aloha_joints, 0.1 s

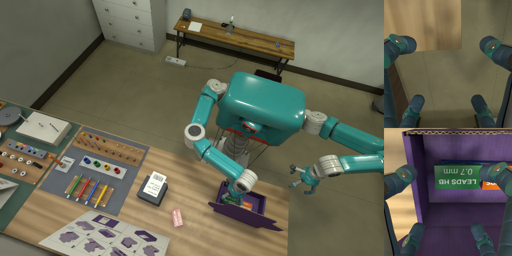R joints 93 22 -67 74 90 -96 25, 493 -8 125, 0 0 -100, 70 71 1, 84, tips 0 -49 123, 49 0 123, 0 49 123, -49 0 123. L joints 108 83 -83 128 -65 86 -70, 351 266 205, 1 0 -100, -72 -70 0, 86, tips 0 50 123, 50 0 123, 0 -50 123, -49 0 123. Torso joints 362. Base. Camera 793 -191 1077, -51 -11 -85, -34 94 8
[1.892, 1.442, -1.455, 2.228, -1.142, 1.504, -1.218, 0.68, 0.000, 0.050, 0.123, 0.050, 0.000, 0.123, 0.000, -0.050, 0.123, -0.049, 0.000, 0.123, 1.632, 0.389, -1.170, 1.289, 1.564, -1.671, 0.431, 0.67, 0.000, -0.049, 0.123, 0.049, 0.000, 0.123, 0.000, 0.049, 0.123, -0.049, 0.000, 0.123, 0.362, 0.000, 0.000, 0.000]

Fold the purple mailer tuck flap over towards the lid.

[1.892, 1.442, -1.454, 2.228, -1.142, 1.504, -1.218, 0.69, 0.000, 0.051, 0.123, 0.050, 0.000, 0.123, 0.000, -0.051, 0.123, -0.049, 0.000, 0.123, 1.635, 0.409, -1.160, 1.313, 1.575, -1.685, 0.439, 0.67, 0.000, -0.050, 0.123, 0.050, 0.000, 0.123, 0.000, 0.049, 0.123, -0.050, 0.000, 0.123, 0.362, 0.000, 0.000, 0.000]
